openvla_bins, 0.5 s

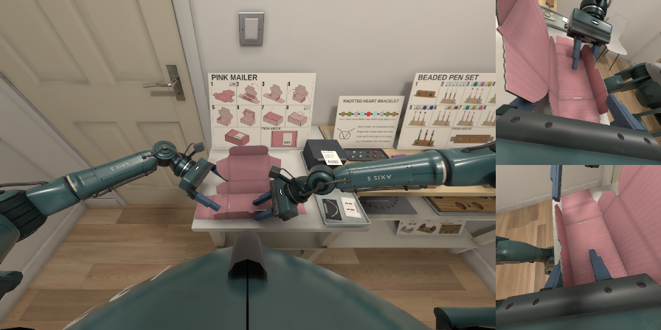R 29 137 507, -72 49 50, -1 -72 70, 40. L -76 85 514, 81 57 13, -25 55 -80, 110. Base. Head 0 46. Camera 477, 0 -70 -72

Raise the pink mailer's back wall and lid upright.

128 128 128 128 128 128 93 130 134 117 129 123 130 254 128 128 128 128 128
